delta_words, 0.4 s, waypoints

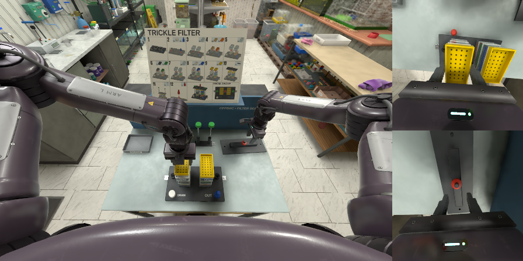R 316 634 430, 0 100 0, -6 0 100, 44. L -59 522 231, -1 100 -1, 100 1 0, 57. Base. Head 0 52. Camera 725, 0 79 61, 100 0 0

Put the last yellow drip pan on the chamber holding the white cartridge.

R down 30 L down 12 near 2 close 3 B499501500 E499500
